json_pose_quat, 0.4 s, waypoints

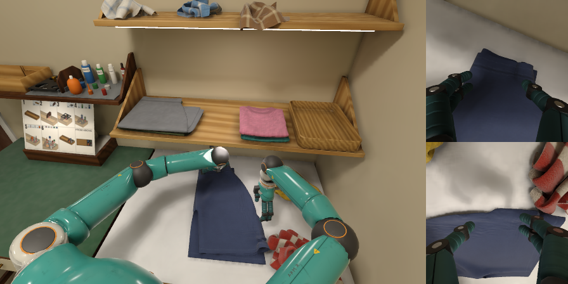R 596 -190 856, -3 4 -100, -84 -55 0, 77, tips 0 -48 146, 12 47 147, -12 46 147. L 716 76 868, 47 34 -81, 63 -78 4, 85, tips 0 52 145, 12 -51 147, -12 -51 147. Base. Camera 26 -250 1601, 72 34 -60, 42 -91 -1
{"right": {"position": [0.596, -0.190, 0.856], "rotation": [0.011, -0.879, 0.476, 0.023], "gripper": 0.077, "thumb": [0.000, -0.048, 0.146], "index": [0.012, 0.047, 0.147], "middle": [-0.012, 0.046, 0.147]}, "left": {"position": [0.716, 0.076, 0.868], "rotation": [0.083, -0.896, -0.324, -0.293], "gripper": 0.085, "thumb": [0.000, 0.052, 0.145], "index": [0.012, -0.051, 0.147], "middle": [-0.012, -0.051, 0.147]}, "base": [0.000, 0.000, 0.000]}

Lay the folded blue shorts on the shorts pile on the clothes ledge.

{"right": {"position": [0.602, -0.165, 0.838], "rotation": [0.000, -0.859, 0.511, 0.003], "gripper": 0.085, "thumb": [0.000, -0.052, 0.146], "index": [0.012, 0.051, 0.147], "middle": [-0.012, 0.051, 0.147]}, "left": {"position": [0.651, 0.078, 0.854], "rotation": [0.103, -0.826, -0.526, -0.173], "gripper": 0.086}}
